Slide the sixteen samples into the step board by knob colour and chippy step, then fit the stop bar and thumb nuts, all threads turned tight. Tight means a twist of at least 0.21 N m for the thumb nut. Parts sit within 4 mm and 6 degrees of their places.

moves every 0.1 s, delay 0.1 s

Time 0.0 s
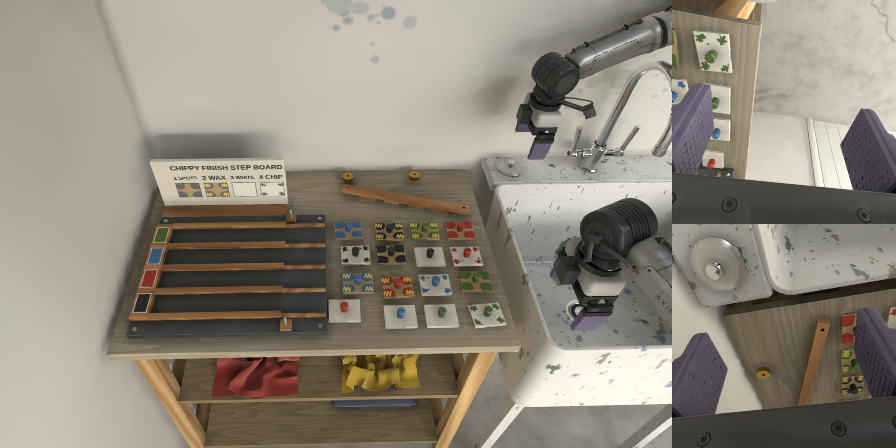C547 R616685481500600500502500400094e692612497 L599676364500600500502500400094e638639293

hold
R500498500 L500498500
R500493500e500493500 L500493500e500493500
R500486500e500486500 L500486500e500485500
R499480500e500480500 L499480500e500480500
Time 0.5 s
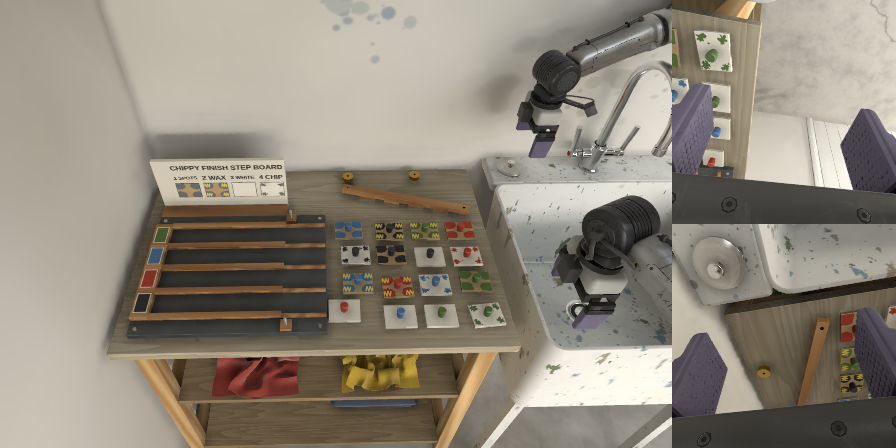C547 R616682481500600500502500400094e692611497 L599674364500600500502500400094e638638293

R500476500e500478501 L500476500e499479500
R500474500e500476502 L500474500e499479500
R500477500e500478501 L500477500e499479500
R500480500e500480500 L500480500e500480500
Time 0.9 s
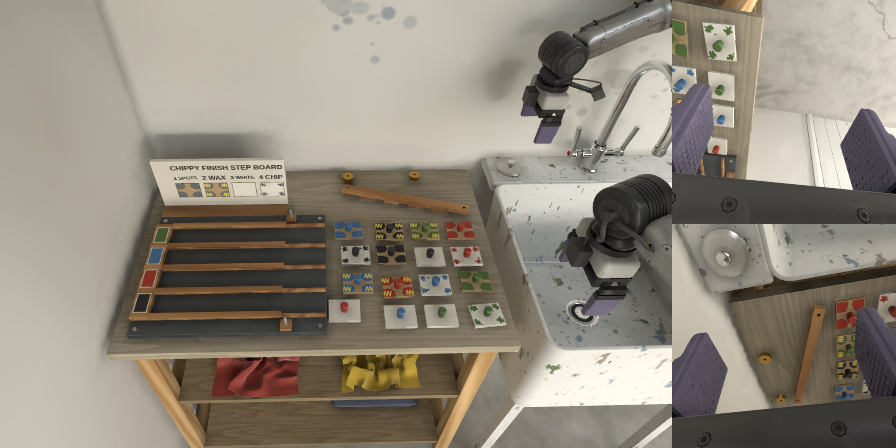C547 R616672481500600500502500400094e692602497 L599663364500600500502500400094e638629293

R500482500e500482499 L500482500e501480500
R500481501e500480500 L500481500e500480501
R500480500e500479500 L500480500e500480500
R500480500e500480500 L500480500e500480500
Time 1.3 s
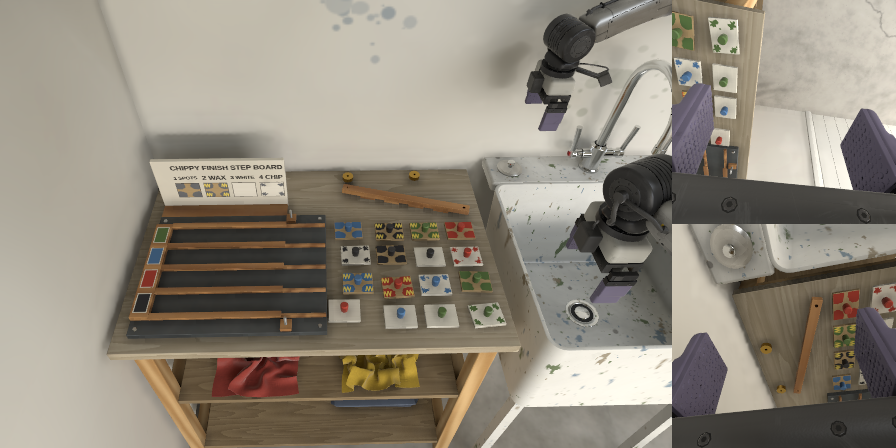C547 R616663481500600500502500400094e692593497 L599655364500600500502500400094e638620293

R500480500e500480500 L500480500e500480500
R500481500e500481500 L500481500e500480500
R500481500e500481500 L500481501e500480500
R500482500e500482499 L500482500e501480500
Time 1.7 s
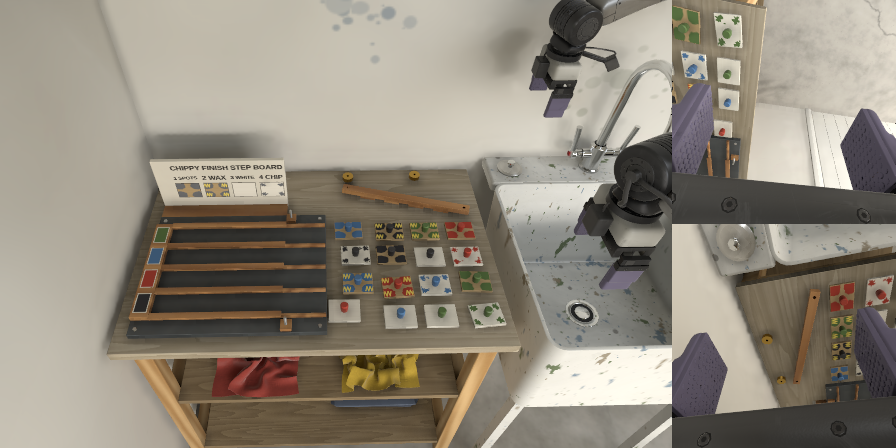C547 R616654481500600500502500400094e692584497 L599646364500600500502500400094e638611293

R500486500e500484498 L500486500e502481500
R500493500e500491498 L500493500e501489500
hold
hold
